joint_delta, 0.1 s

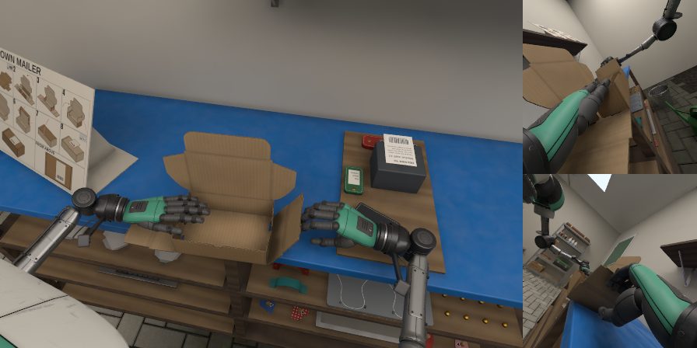R joints 40 37 -10 63 130 -94 -89, 528 -238 871, 7 82 -56, 3 56 83, 41, tips 15 19 124, 21 75 125, 4 75 125, -13 76 122, -27 78 110. L joints 32 29 -21 88 101 -69 -67, 510 72 797, 1 -58 -81, -20 80 -57, 30, tips 55 -104 75, 27 -144 96, 4 -153 102, -17 -145 97, -40 -123 85. Torso joints 190. Base. Camera 117 -210 1513, 65 13 -74, 19 -98 0

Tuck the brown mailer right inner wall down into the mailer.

R527474468513503505521505t500498500i500502500m501503500r500502500l500502500 L504497492484495497504502t501502502i500501501m500500500r500501500l497504504 B500500500
